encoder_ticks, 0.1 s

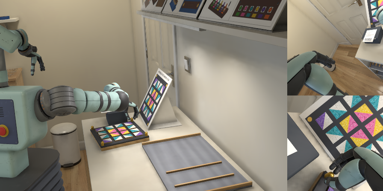R joints 67 45 -56 66 68 -102 121, 644 -327 47, 0 0 -100, 57 -82 0, 16, tips 12 25 104, 18 54 105, 4 53 105. L joints 146 59 -97 118 127 -89 113, 402 55 379, -1 0 -100, -100 0 1, 81, tips 13 10 103, 18 -89 104, 3 -90 105. Torso joints 254. Base. Camera -1067 -868 717, 92 25 -29, 24 -97 -8
2805,2556,1410,2797,2819,886,3425,16,12,25,104,18,54,105,4,53,105,3710,2721,940,3395,3490,1041,3335,81,13,10,103,18,-89,104,3,-90,105,254,0,0,2048

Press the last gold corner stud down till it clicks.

2804,2566,1414,2821,2826,869,3440,16,12,24,104,18,55,106,4,53,105,3710,2721,940,3395,3490,1041,3335,81,13,10,103,18,-89,104,3,-90,105,254,0,0,2048
